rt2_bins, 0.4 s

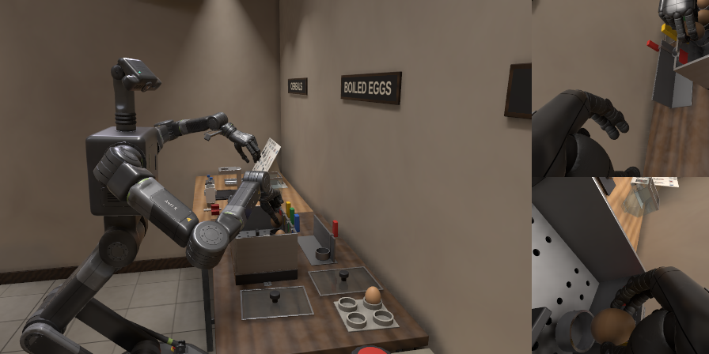R 497 -17 896, 45 5 -89, 6 99 9, 34, tips 16 22 124, 24 72 125, 6 69 126, -10 43 56, -22 42 51. L 447 296 1051, 41 7 -91, -61 77 -21, 40, tips 15 -20 124, 24 -74 125, 7 -74 125, -10 -40 66, -21 -39 59. Base. Camera 289 -1274 1368, 13 96 -24, 99 -14 -2

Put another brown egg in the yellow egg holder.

0 127 126 113 128 126 128 204 128 128 128 128 128 128 128 128 128 128 128 128 128 128 128 128 128 128 128 128 128 149 128 128 128 128 128 128 128 128 128 128 128 128 128 128 128 128 128 128
